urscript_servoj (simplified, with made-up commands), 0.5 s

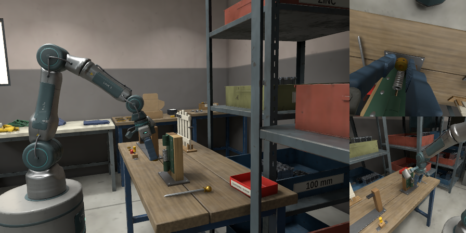R joints 2 6 122 2 37 -8, 497 -14 111, 27 1 -96, -7 100 -1, 29. Torso joints 24. Camera 469 -1078 415, 12 99 -12, 99 -13 -3
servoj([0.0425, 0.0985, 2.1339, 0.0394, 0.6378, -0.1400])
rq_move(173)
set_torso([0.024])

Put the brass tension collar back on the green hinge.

servoj([0.0562, 0.0828, 2.0169, 0.0869, 0.7790, -0.3062])
rq_move(186)
